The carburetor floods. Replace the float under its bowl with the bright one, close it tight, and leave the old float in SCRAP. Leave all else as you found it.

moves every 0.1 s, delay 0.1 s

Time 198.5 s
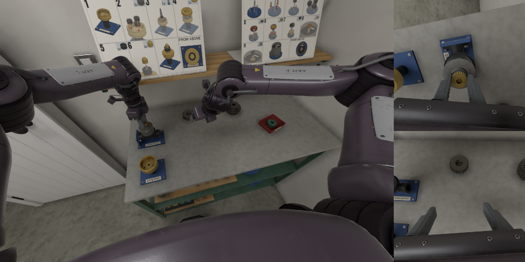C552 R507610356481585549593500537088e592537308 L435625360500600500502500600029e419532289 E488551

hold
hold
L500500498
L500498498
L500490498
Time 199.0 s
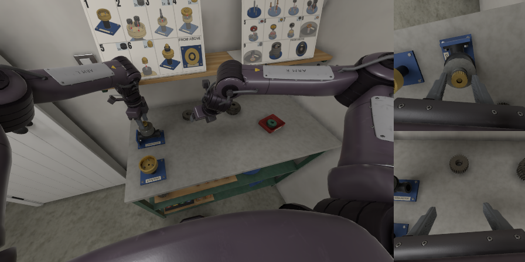C552 R507610356481585549593500537088e592537308 L435625360500600500503500600046e419532289 E488551

L499480497501501500500
L496477490503503501500
L492479482506505503500
L487484473509508505500
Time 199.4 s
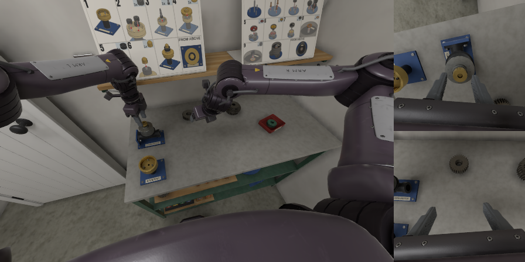C552 R507610356481585549593500537088e592537307 L434619358499600502505498600046e416527286 E488551

L484488467512510506500
L484490464513511506500
L485491464513512507500
L485491464513512507500e462504459
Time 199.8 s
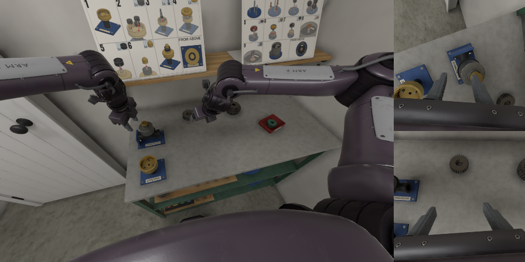C552 R507610356481585549593500537088e592537308 L428613346492598519520483596046e399520271 E488551

L486491464513512507500e460517457
L486491465512511507500e464522457
L487491469511510506500
L491493477508508504500
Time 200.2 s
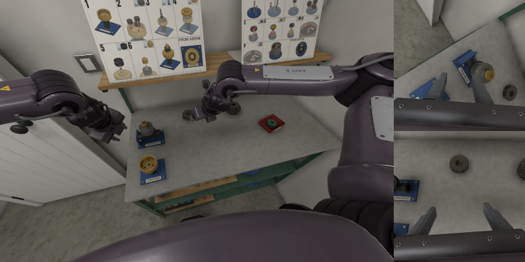C552 R507610356481585549593500537088e592537308 L422609331487591540539467586046e382525251 E488551

L495496484505505503500
L499498492503502502500
hold
L501499500
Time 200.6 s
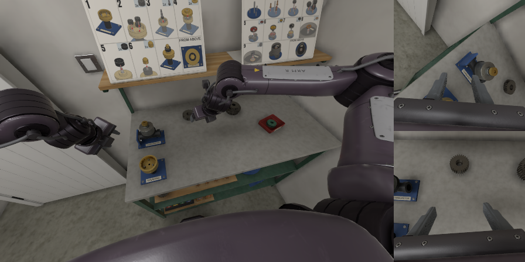C552 R507610357481585549593499537088e592537309 L419607324487586550548461579046e376530240 E488551

hold
hold
hold
hold
